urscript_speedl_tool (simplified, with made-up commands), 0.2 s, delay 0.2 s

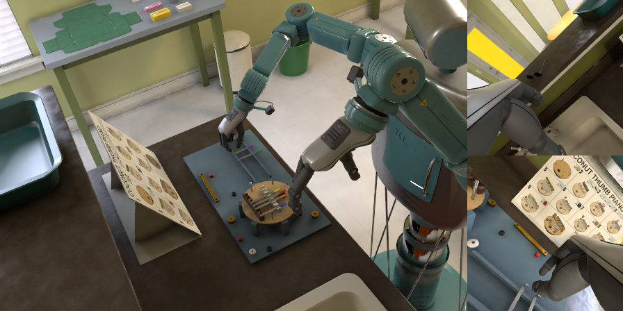R -133 1051 1160, 0 100 0, -89 0 -45, 5, tips 15 33 125, 15 61 125, 6 44 74. L 74 612 552, 0 100 0, 89 0 45, 96, tips 15 12 123, 21 -106 124, 4 -106 125. Base. Camera 1137, -9 68 73, 99 13 0

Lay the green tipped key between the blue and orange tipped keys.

right: speedl(in_tool([-0.005, 0.000, 0.090, 0.00, 0.00, 0.00]), a=5)
right: rq_move(243)
right: set_thumb([0.000, 0.000, 0.000])
right: set_index([0.000, 0.000, 0.000])
right: set_middle([0.000, 0.000, 0.000])
left: speedl(in_tool([0.000, 0.000, 0.000, 0.00, 0.00, 0.00]), a=5)
left: rq_move(0)
left: set_thumb([0.000, 0.000, 0.000])
left: set_index([0.000, 0.000, 0.000])
left: set_middle([0.000, 0.000, 0.000])
set_base([0.000, 0.000, 0.00])
